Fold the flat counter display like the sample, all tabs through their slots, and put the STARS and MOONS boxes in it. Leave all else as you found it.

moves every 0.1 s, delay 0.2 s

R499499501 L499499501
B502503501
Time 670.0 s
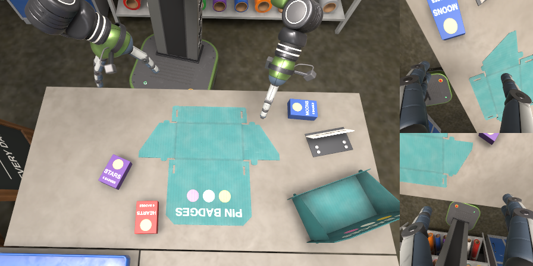C568 R455649354506600496402505480126t500425646i512574647m488574647e417591438 L556674354504599489456492411126t500575645i512426647m488426647e521605451

B506510503
B511521505
B517531508
B522540510
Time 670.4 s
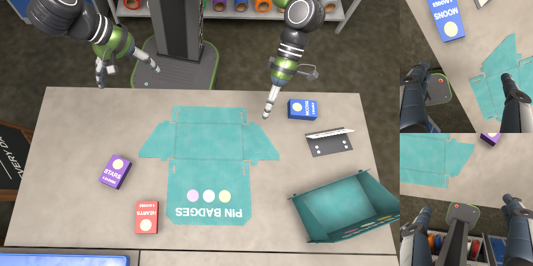C568 R458648351507600496402506480126t500425646i512574647m488574647e422591434 L559673352504599489456492410126t500575645i512426647m488426647e526605448

B526547512
B528552513
B530556514
B531557515
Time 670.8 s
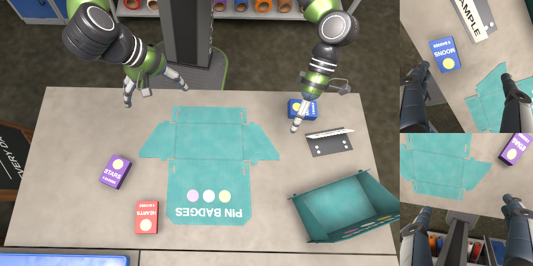C568 R481649335506600496403505476126t500425646i512574647m488574647e441591417 L582674339504599490459492409126t500575645i512426647m488426647e544605435

B530556515
B529553514
B527549512
B524543511
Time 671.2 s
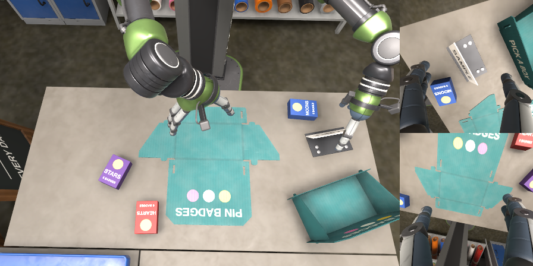C568 R510649318506600497404505472126t500425646i512574647m488574647e465591398 L610674326505599490464492407126t500575645i512426647m488426647e567605421

B519535509
B514526507
B508516504
hold
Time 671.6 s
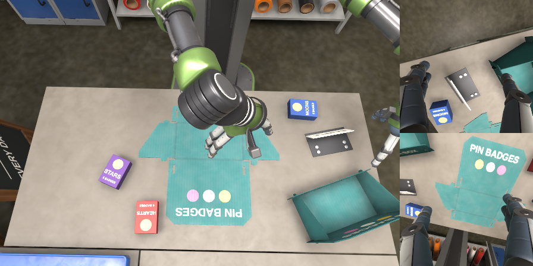C568 R528649307506600497405505469126t500425646i512574647m488574647e481592387 L629674318505599490466492406126t500575645i512426647m488426647e583605412

hold
hold
hold
hold
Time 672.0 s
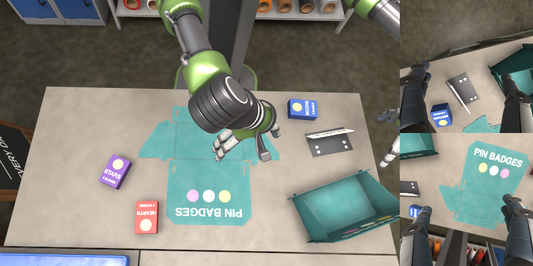C568 R529648307507600497405505469126t500425646i512574647m488574647e482592386 L629673319505599490466492406126t500575645i512426647m488426647e584605411

hold
R501500501
hold
hold
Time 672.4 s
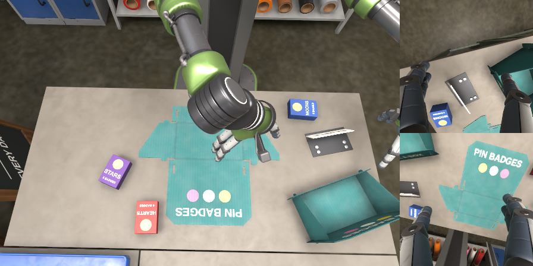C568 R530649306507600497405505469126t500425646i512574647m488574647e483591385 L630674318505599490466492406126t500575645i512426647m488426647e585605411

hold
hold
hold
hold
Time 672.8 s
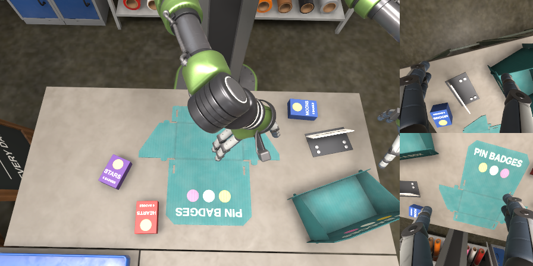C568 R529649307507600497405505469126t500425646i512574647m488574647e483591386 L630674318505599490466492406126t500575645i512426647m488426647e584605411

hold
R499502502e500502499 L499498501e500503500
R498507502e500507499 Le500508500
R498513502e500513499 Le499514501
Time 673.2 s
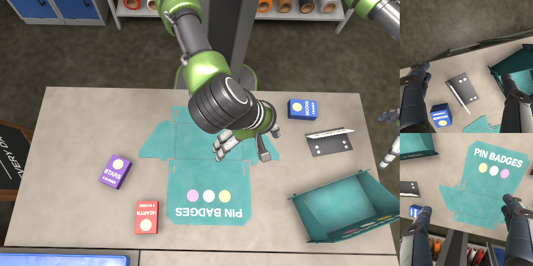C568 R530649306507600497405505469126t500425646i512574647m488574647e483591385 L630674318505599490466492406126t500575645i512426647m488426647e585605411

R499517501e500518498 Le499519501
R499520501e500520498 Le499522501
R500520501e500521498 Le500522501
R499519501e500519499 L500499501e500520500
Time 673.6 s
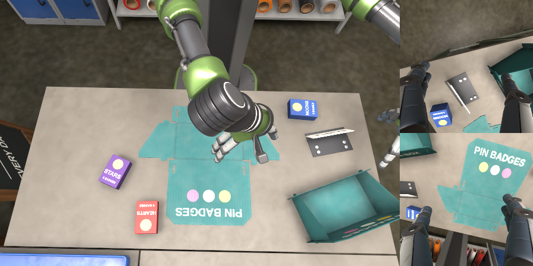C568 R529653307507600497405505469126t500425646i512574647m488574647e483595386 L630674318505599490466492406126t500575645i512426647m488426647e584609411

R499515501e500515499 Le500516500
R499510501e500510499
hold
hold
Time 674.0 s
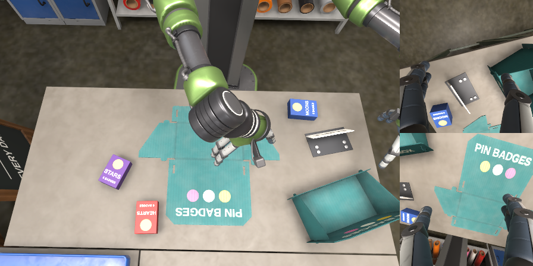C568 R529660306507600497405505469126t500425646i512574647m488574647e483602386 L630674318505599490466492406126t500575645i512426647m488426647e584616412

hold
hold
R492499492496497501500 L490500500498507496500
R485499483492493501500 L480500500496513492500
R476499471488488502500 L472500499494518489500
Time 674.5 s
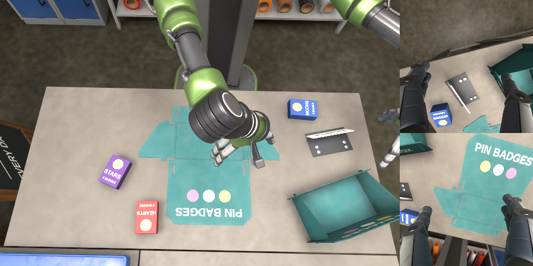C568 R529660306506600496405505468126t500425646i512574647m488574647e483603385 L630674318506599489465492407126t500575645i512426647m488426647e584617412

R470499465485485503500 L469499499494520488500
R467498461483483504500 L468499499494521488500
R466499462482483504500 L468500499494521488500
R466500467482482504500 L469500499493521488500
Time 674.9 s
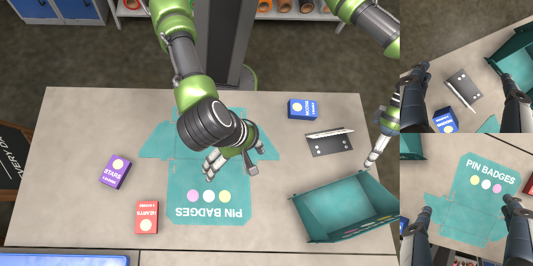C568 R522660297505599484410498457126t500425646i512574647m488574647e481601382 L622674317514597482448492415126t500575645i512426647m488426647e580617416

R465501473483482504500 L469500500493521487500
R465502480483482504500 L469500500493522487500
R465504487483481504500 L469499500493522487500
R466505494483481504500 L469500500493522488500
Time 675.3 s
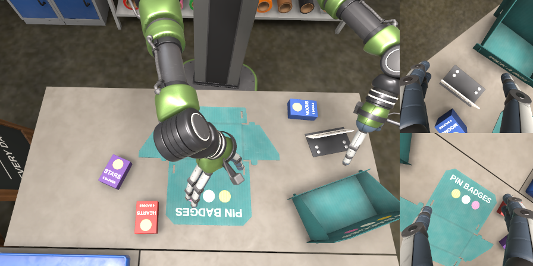C568 R509660284507593464422482439126t500425646i512574647m488574647e477600379 L611674316523592469426496433126t500575645i512426647m488426647e576618425

R467506499483481504500 L469500500493521488500
R468508506483481504500 L469500500494521488500
R468509511483481504500 L469500500494521488500
R469509516484481505500 L469499500493521488500
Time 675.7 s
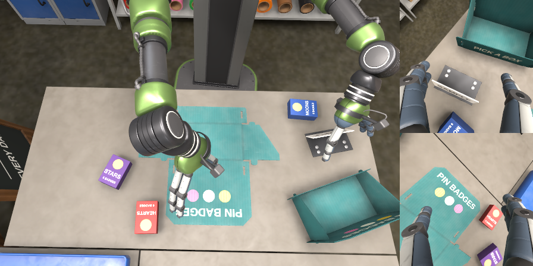C568 R499662282512585449438466429126t500425646i512574647m488574647e472604385 L601674316527586456412504453126t500575645i512426647m488426647e574617430

R469509518484481505500 L470500500493521488500
R470508520484481505500 L470500500493521488500
R470508521484481505500 L470500500493521488500
R470508521484481505500 L470500500493522488500
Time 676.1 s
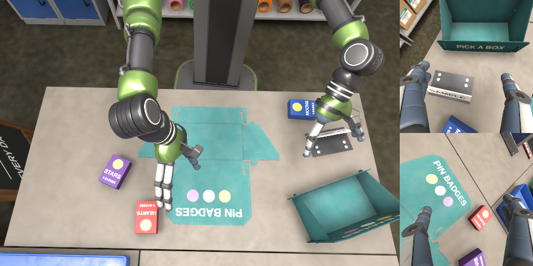C568 R489665287521575438456450425126t500425646i512574647m488574647e468610396 L591674315526578444404514475126t500575645i512426647m488426647e574617435

R470508521484480505500 L470500500493522488500
R470508521484480505500 L471500500494522488500
R470508522484481505500 L471500501494521488500
R471508522484481505500 L471500501493521488500
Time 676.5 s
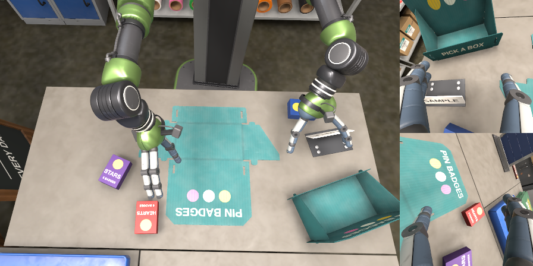C568 R479668294532565431476435428126t500425646i512574647m488574647e465613406 L581674315522570432404527497126t500575645i512426647m488426647e575616438

R471508522484481505500 L471500501493521488500
R472507522484481505500 L471500500493521488500
R472507522484481505500 L471500500493521488500
R473506522484481506500 L472500500493522488500
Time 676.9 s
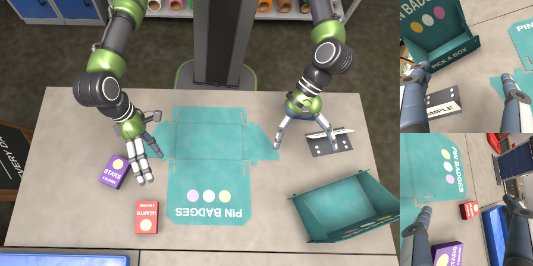C568 R471670300542555428492423436126t500425646i512574647m488574647e463615412 L573674315515563424409538514126t500575645i512426647m488426647e576616439

R474506521484481506500 L472500500493522488500
R477506520483481506500 L472500500493521488500
R480506518483481506500 L472500500493521488500
R484505513484481506500 L472500500493521488500
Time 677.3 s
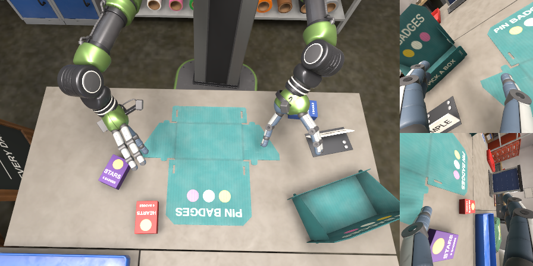C568 R461672307556544430512412454126t500425646i512574647m488574647e462616418 L562674314502554416423554533126t500575645i512426647m488426647e578616440

R488505509485482505500 L472500500493522488500
R493503505489487504500 L472501501493522488500
L472501501493521488500
L473500501493521488500
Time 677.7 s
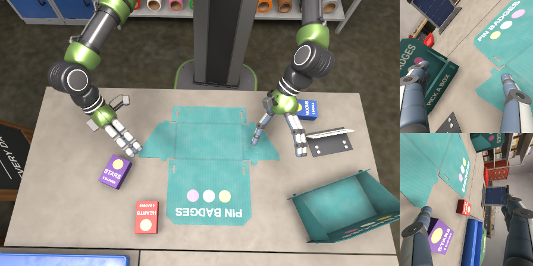C568 R457674311567537435523407472126t500425646i512574647m488574647e460616418 L553674314490549413438565544126t500575645i512426647m488426647e579616439

L473500500493521488500
L474500500493521488500
L474500500493521488500
L474499500493522488500
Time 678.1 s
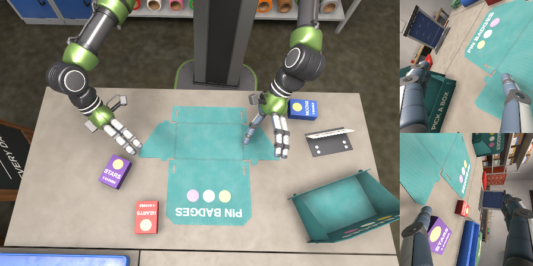C568 R457674311569535436526406476126t500425646i512574647m488574647e460616418 L544674314476544414460576550126t500575645i512426647m488426647e580616436

L475499500494522488500
L476499500494522488500
L476500499493521488500
L478500500493521488500
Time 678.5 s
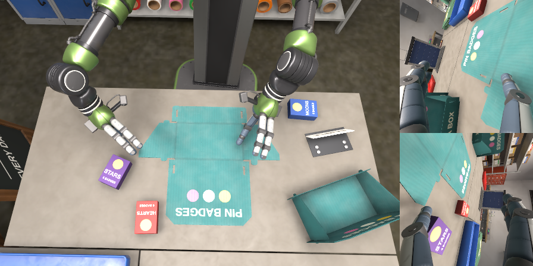C568 R457674311568535436526407476126t500425646i512574647m488574647e460616418 L534674314459542419487585551126t500575645i512426647m488426647e580617432

L479499500493521488500
L483499500493521488500
L486501500493521488500
L489502499493521488500
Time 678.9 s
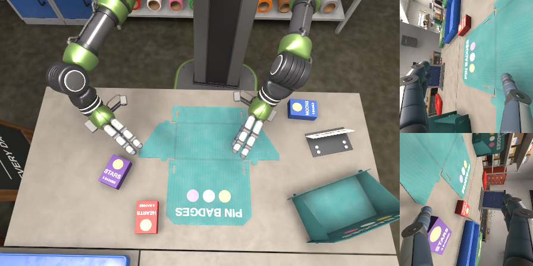C568 R457674311568535436526407476126t500425646i512574647m488574647e460616418 L527674313448542426507589545126t500575645i512426647m488426647e579617429

L493503499493520489500
L497507500495514492500
L499511501497508495500
L500513501499503498500
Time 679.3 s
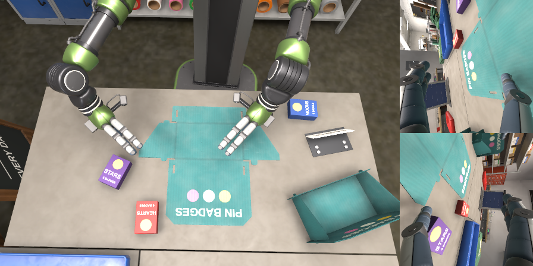C568 R457674311568535436526407476126t500425646i512574647m488574647e460616418 L523675313437544436528590534126t500575645i512426647m488426647e578618425

L500512501
L501508501
hold
Lt500505498
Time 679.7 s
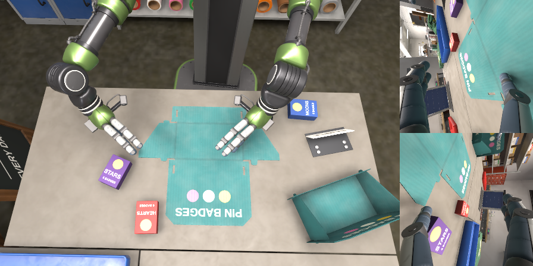C568 R457674311568535436526406476126t500425646i512574647m488574647e460616418 L523678313436545438533589531126t500571647i512426647m488426647e578618423

Lt500507497
Lt500508497
Lt500509496
R501502500 Lt500510496
R501508500 Lt500511495
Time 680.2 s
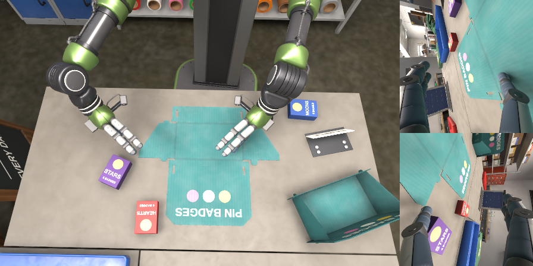C568 R457674311569535436526406476126t500425646i512574647m488574647e460616418 L523679313436546438533589532126t500570647i512426647m488426647e577618423

R501511499 Lt500512495
R501511499 Lt500512495
R503509500 Lt500513494
R507505500 Lt500513494
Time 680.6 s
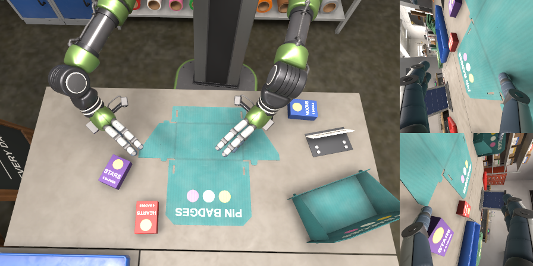C568 R457677311569535436526406476126t500425646i512574647m488574647e459616417 L523678313436546438533589532126t500571647i512426647m488426647e577618422

R509499500 Lt500514494
R508494501 Lt500514493
R504493501 Lt500514493
R499494501500500499500 Lt500514492
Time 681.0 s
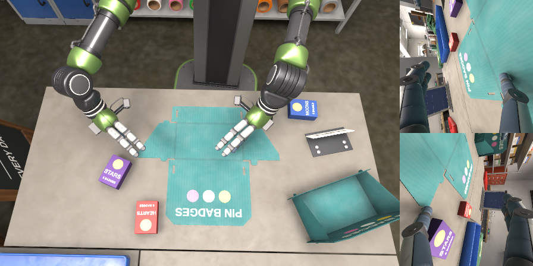C568 R459677311568536436527407476126t500424645i512574647m488574647e460616417 L523678313436546438533589532126t500573647i512426647m488426647e577618422

R496499501
R496505501 Lt500515492
R499507500
R504506500 Lt500516492
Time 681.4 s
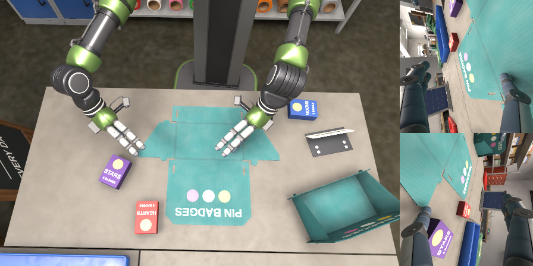C568 R458677311568535436526406476126t500424645i512574647m488574647e460616417 L523678313436545438533589532126t500573646i512426647m488426647e577618422

R506501500
R506497501 L501506502
R506488501 Lt500516492
R507476501t500499500
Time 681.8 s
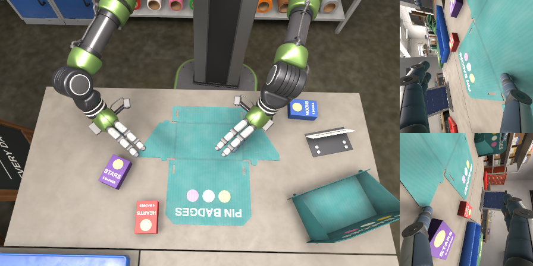C568 R458678311568535436526406476126t500425646i512574647m488574647e460616417 L523678313436545438533589531126t500574646i512426647m488426647e577618422

R511466501 Lt500516492
R516462501 Lt500516492
R521462501t500503501
R526465501
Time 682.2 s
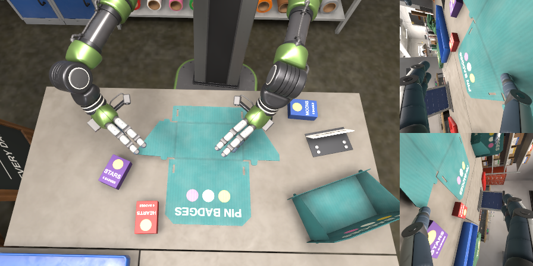C568 R461669311568536436527407476126t500422644i512574647m488574647e461616420 L523678313436545438533589531126t500575646i512426647m488426647e577618422

R531468500t500504501
R535472500
R538476500t500503501 Lt500516491
R541481500
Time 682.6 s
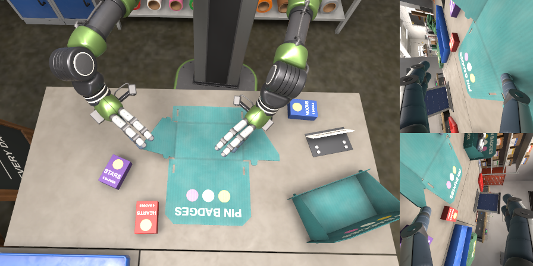C568 R468658311568537436528407476126t500426645i512574647m488574647e464617423 L523678313436545438533589531126t500575646i512426647m488426647e577618422

R542486500
R544492499t500499500
R536491499t500497499
R522487500t500496499
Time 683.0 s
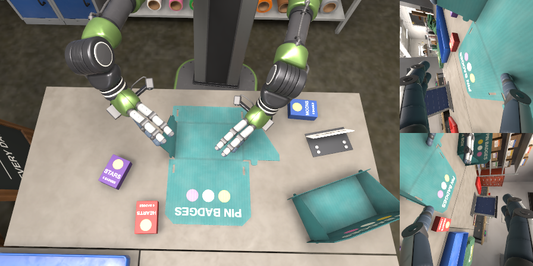C568 R480652311568536436527407476126t500429647i512574647m488574647e465617426 L523678313436545438533589531126t500574646i512426647m488426647e577618422

R507488500502501497500t500496499 Lt500517491
R497498500507505492500
R493509499511508488500
R492517499514510486500t500501500
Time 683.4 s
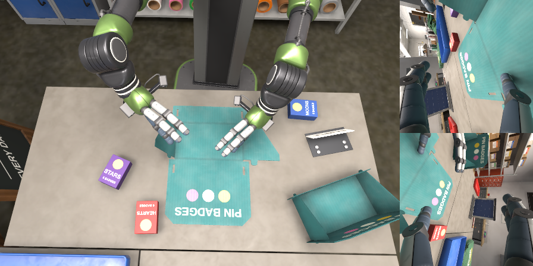C568 R486649311568535436523407473126t500424646i512574647m488574647e466617426 L523678313436545438532589531126t500575646i512426647m488426647e577618422

R492519499515510485500
R492520499516510485500
R492520499516510485500
R492520499516510486500
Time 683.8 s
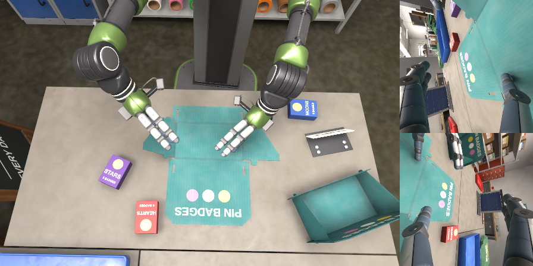C568 R483655310567535434504410457126t500425646i512574647m488574647e465617423 L523678313436545438533589531126t500575646i512426647m488426647e577618422

R491519499516511486500
R491520500516511486500
R492519500516511485500 Lt500517490
R492519499516510485500
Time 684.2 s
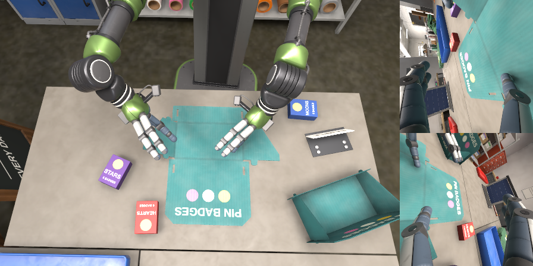C568 R481661310565536433486419443126t500425646i512574647m488574647e464617421 L523678313436545438533589531126t500575646i512426647m488426647e577618422

R492519499516510485500
R491519500516510486500
R492519500516511486500
R492519501516511486500
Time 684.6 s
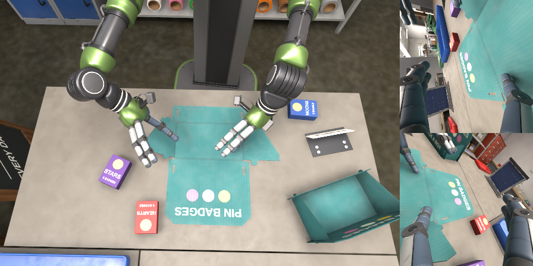C568 R478667310563537432466434433126t500425646i512574647m488574647e462616417 L523678313436545438533589531126t500575645i512426647m488426647e577618422

R492519501516511485500 Lt500517491
R493520502516510485500
R493521503516510486500
R493522505516510486500
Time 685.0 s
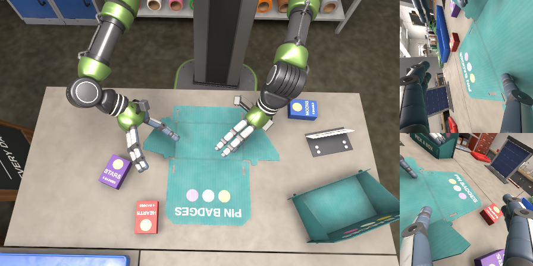C568 R474675310561539431446457428126t500425646i512574647m488574647e459615411 L523678313436545438533589531126t500575645i512426647m488426647e577618422

R495525510516510486500
R498530516516510486500
R502533522514509488500
R506531526511507491500 Lt500517492
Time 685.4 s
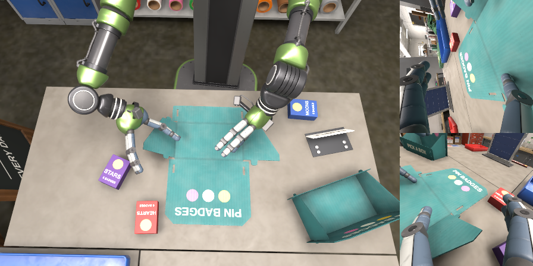C568 R472683313560542431432480429126t500425646i512574647m488574647e456613407 L523678313436545438533589531126t500575645i512426647m488426647e577618422

R508524523507504494500 Lt500516492
R506515515504502497500
hold
hold
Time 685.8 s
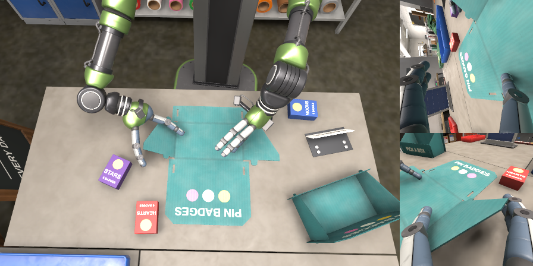C568 R474691320559543432427493432126t500425646i512574647m488574647e456613408 L523678313436545438533589531126t500575646i512426647m488426647e577618422

hold
hold
R508500502
R516501503501502501500
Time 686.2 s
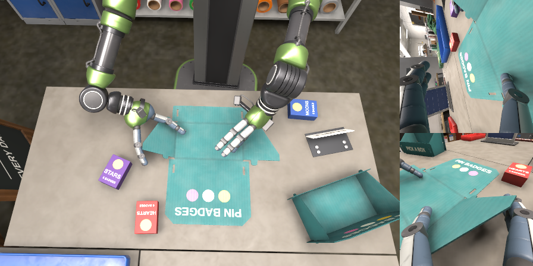C568 R474692320559544432427494432126t500425646i512574647m488574647e456613408 L523678313436545438533589531126t500575646i512426647m488426647e577618422

R520499503503508504500
R520495503506514507500
R518491503508518509500
R517490503508520509500 Lt500517490
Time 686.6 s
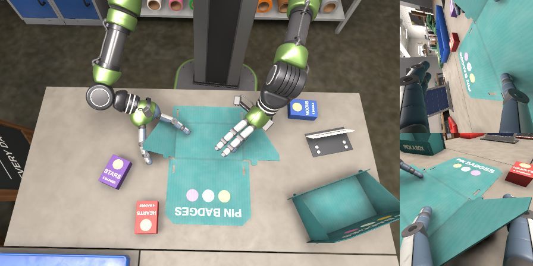C568 R479692321555546430424493436126t500425646i512574647m488574647e459615412 L523678313436545438533589532126t500575646i512426647m488426647e577618422

R517491502508521509500
R516492501508521509500
R516494501509521509500
R516495501509521509500
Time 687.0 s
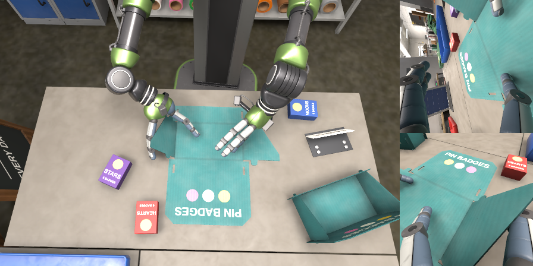C568 R484690321533558426412490453126t500425646i512574647m488574647e466617428 L523678313436545438533589531126t500575645i512426647m488426647e577618422

R516497500509521509500 Lt500517491
R516498499509521510500
R515500499509521510500
R514501499508520509500
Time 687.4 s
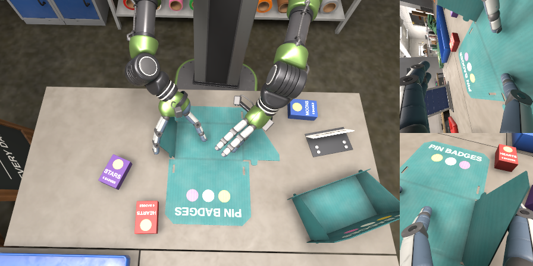C568 R488689321509569428405484474126t500425646i512574647m488574647e468618437 L523678313436545438533589531126t500575645i512426647m488426647e577618422

R510503499505514506500
R506505499 L502507503
R502507500501503501500 L502502503
R501508500 L503496503
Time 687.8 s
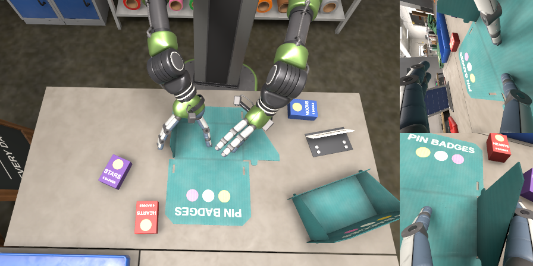C568 R492690321487574434403476492126t500425646i512574647m488574647e467618437 L523678313436545438532589531126t500575645i512426647m488426647e577618422

R500508501 L510491502500501501500
L519489500499501502500
L533491497498502503500t500507495
Rt500499500 L545494494498502503500t500501500
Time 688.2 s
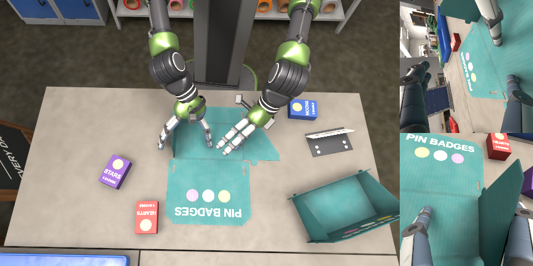C568 R492690321488574434403478492126t500426646i512574646m488574647e467618437 L525675313435544438532590531126t500588639i512426647m488426647e578618424

L555497493497502503500t500489507
Rt500498499 L562498493497502503500t500486508
L562499494497502503500t500487506
L559499494497502502500t500493503
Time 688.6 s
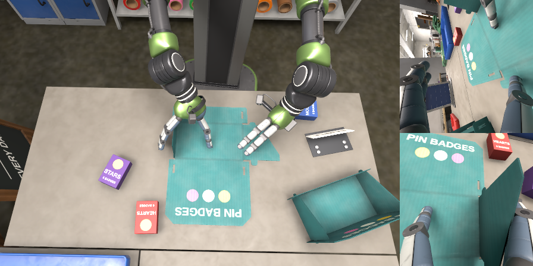C568 R492690321489575434403478492126t500426646i512574646m488574647e467618437 L541674311432540439530591527126t500582643i512426647m488426647e577618425

Rt500497499 L550501495497502502500
L540502497498502502500
L525502498498501502500
hold
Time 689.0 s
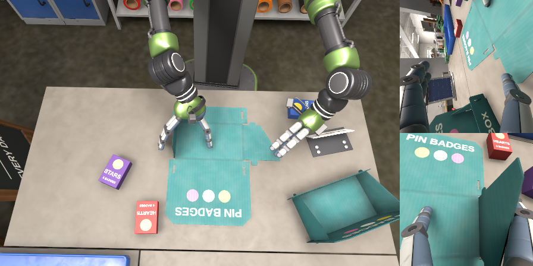C568 R492690321489575434403478492126t500425646i512574646m488574647e467618436 L559674309429536440528593524126t500576645i512426647m488426647e577618421

hold
hold
hold
L502506500
L503511499
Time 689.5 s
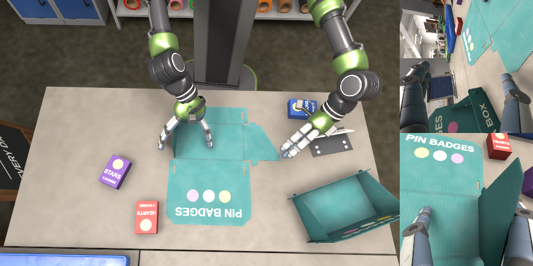C568 R492690321489575434403479493126t500425646i512574646m488574647e467618436 L562674309428535439527594522126t500575645i512426647m488426647e577618420

L503513499
L501511499
L496507500
Rt500498499 L492503500
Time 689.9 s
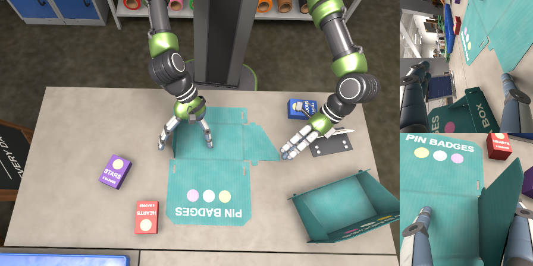C568 R492690321489575434403479492126t500425646i512574646m488574647e467618436 L562678309428535439527594523126t500575646i512426647m488426647e578618419

L491498501
L494493501501500500500
Ri500499501 L500493500t500502499
L505496501
